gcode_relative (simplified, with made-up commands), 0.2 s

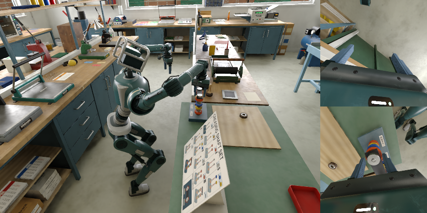R 438 -274 188, 1 0 -100, -80 60 0, 49. L 412 284 161, 0 0 -100, 0 100 0, 110. Base. Camera -133 -1245 807, 24 81 -54, 95 -31 -4

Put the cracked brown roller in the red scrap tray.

T1 G91 G1 X0.0 Y0.0 Z0.0 A-0.1 B0.1 C0.0 S50.8
